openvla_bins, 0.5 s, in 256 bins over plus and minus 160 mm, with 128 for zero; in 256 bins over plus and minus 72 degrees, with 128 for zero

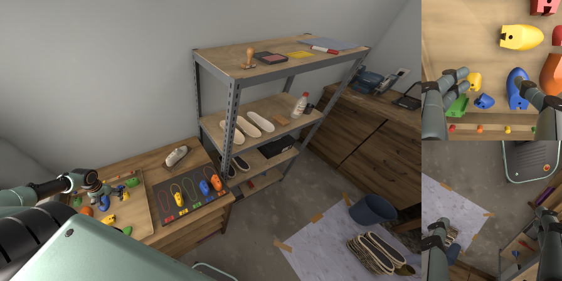R 309 559 493, 10 71 69, -87 -28 41, 126, tips 0 -75 146, 12 74 147, -12 74 147. L -516 313 773, 0 70 71, -90 31 -30, 67, tips 0 43 146, 12 -42 147, -12 -41 147. Base. Camera 1680, 0 -70 -72

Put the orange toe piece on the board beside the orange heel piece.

128 128 128 128 128 128 255 128 128 128 128 128 128 128 128 128 61 162 107 128 127 127 138 128 128 128 128 128 128 128 128 128 128 128 128
